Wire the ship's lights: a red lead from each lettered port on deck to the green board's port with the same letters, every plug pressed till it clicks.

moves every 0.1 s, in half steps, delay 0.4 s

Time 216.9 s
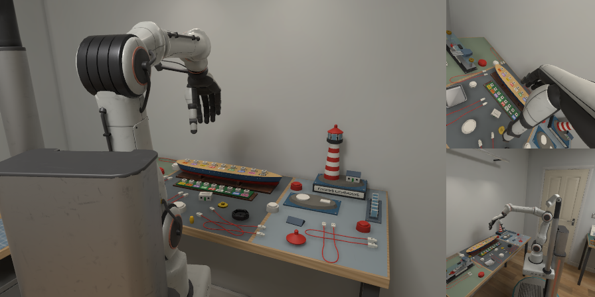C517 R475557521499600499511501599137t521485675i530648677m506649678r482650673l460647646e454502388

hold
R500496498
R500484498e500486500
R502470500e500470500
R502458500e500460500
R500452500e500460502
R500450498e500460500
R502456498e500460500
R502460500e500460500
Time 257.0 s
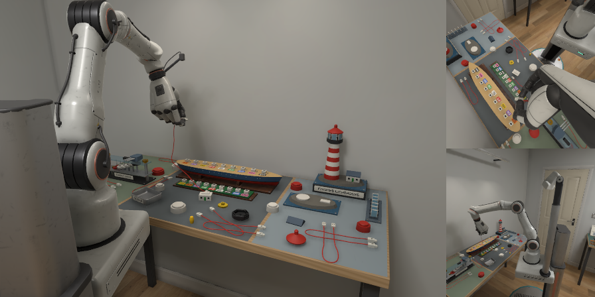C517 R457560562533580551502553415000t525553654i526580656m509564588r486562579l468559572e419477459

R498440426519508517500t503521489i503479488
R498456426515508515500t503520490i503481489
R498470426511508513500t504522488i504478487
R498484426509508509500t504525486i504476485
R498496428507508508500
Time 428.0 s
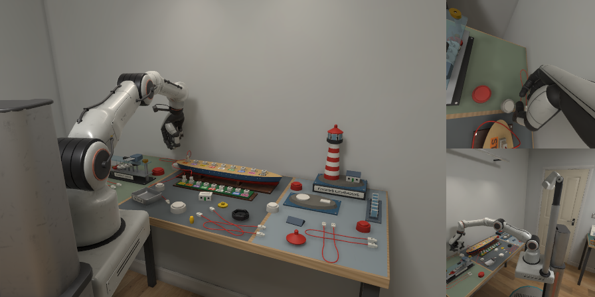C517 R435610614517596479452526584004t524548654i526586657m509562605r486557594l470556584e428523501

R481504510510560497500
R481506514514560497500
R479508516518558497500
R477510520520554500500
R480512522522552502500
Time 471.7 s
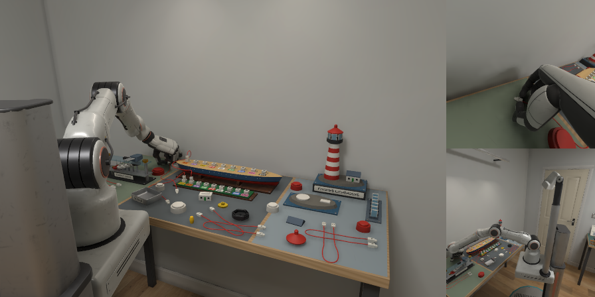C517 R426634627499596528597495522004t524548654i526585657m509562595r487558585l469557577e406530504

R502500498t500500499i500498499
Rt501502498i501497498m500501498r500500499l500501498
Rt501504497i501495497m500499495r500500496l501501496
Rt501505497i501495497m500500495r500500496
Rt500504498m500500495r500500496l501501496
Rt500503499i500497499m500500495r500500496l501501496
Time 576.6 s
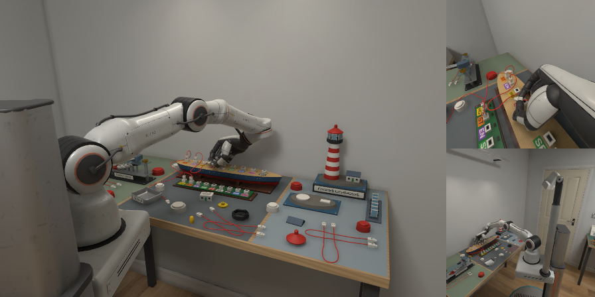C517 R482618578438575479469500595000t525551654i526579656m509564589r486561579l469559572e472541486

Rt503524487i505477485m500501499r499501499l500501499
Rm500501498r500501498
R498496498i505477486
R498492498
R498482498
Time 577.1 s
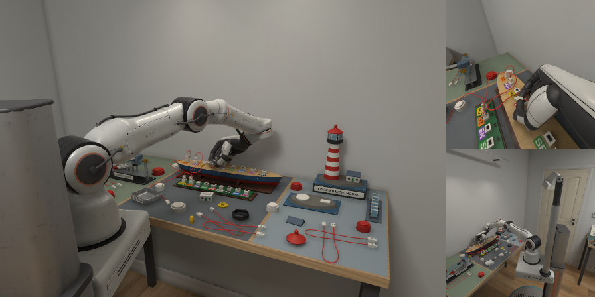C517 R482618578438575479469500595000t525552653i526578656m509563591r486560581l469558573e472542486

R498472498
R498460496
R496450494504500498500
R495430488516496495500
R493418483528490494500
R488418475541486491500
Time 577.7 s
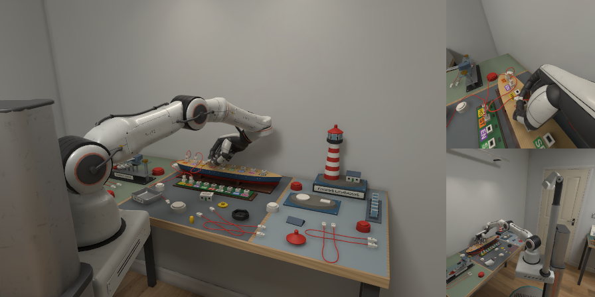C517 R482615578438575479469500595000t525552653i526578656m509564589r486561580l469559572e472540486

R486430471553486488500
R485444467557486486500
R485462467557488482500
R486476469554492478500
R484484471550496476500
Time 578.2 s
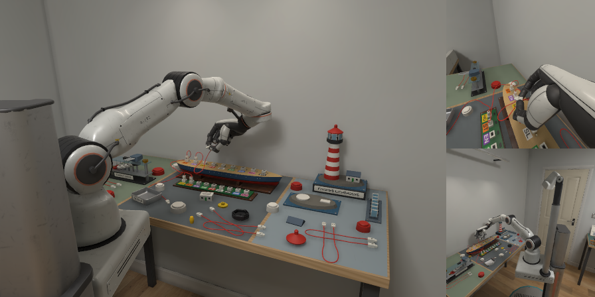C517 R481597576443582492462483591000t525552653i526578656m509564589r486561580l469559572e468519479

R484492471548498472500
R484500469546500468500
R484506469541502465500
R484514471539502461500
R482520473535502459500
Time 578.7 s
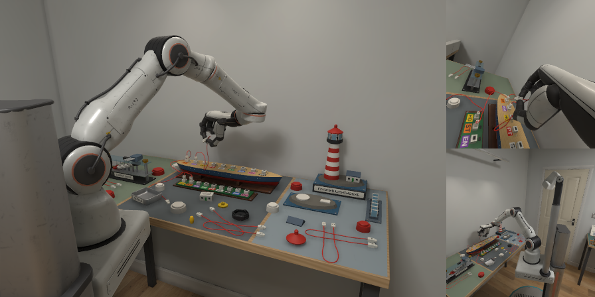C517 R478587570460586533448449569000t525552653i526578656m509564589r486561580l469559572e461497466

R482528473529502458500
R482538473525502454500
R482548473522502452500
R482566473516500453500
R484580475511498457500
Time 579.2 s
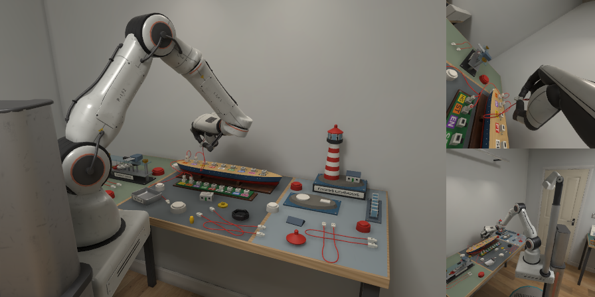C517 R475589564491574566431448549000t525552653i526578656m509564589r486561580l469559572e453486456

R488586481504498470500
R493580487497498484500
R495562492494500496500
R498542496494500502500
R498522498
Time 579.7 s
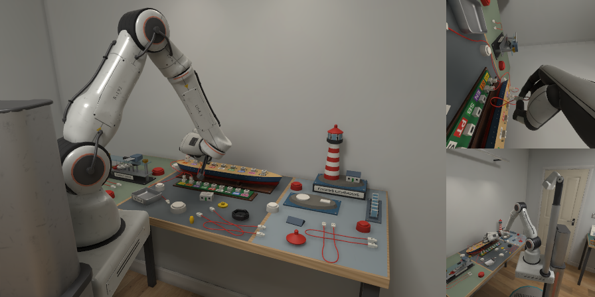C517 R472605558521558578414473543000t525552653i526578656m509564589r486561580l469559572e451485456

hold
hold
hold
hold
hold
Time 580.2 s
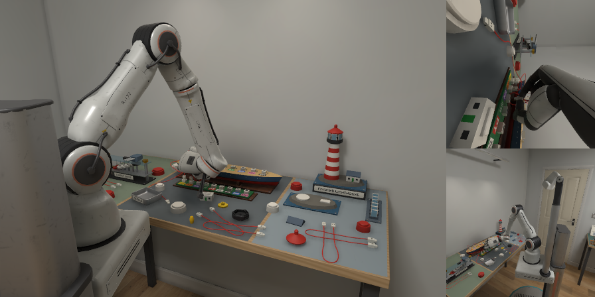C517 R471620556524559577412480543000t525552653i526578656m509564589r486561580l469559572e457491463

R500502498500502500500
R502508498
R500510498502502498500
R500508498
R498506500
R500506502
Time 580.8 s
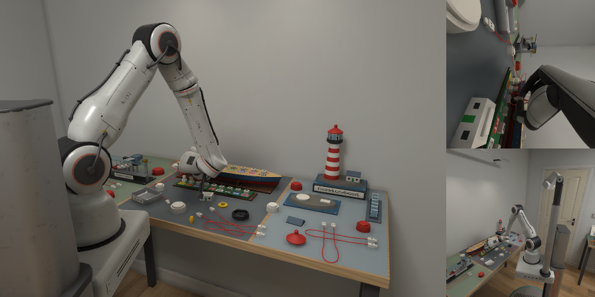C517 R471620556524560577412480543000t525552653i526578656m509564589r486561580l469559572e456491463

R500504498
R500502494
R498502496
R498502500
hold
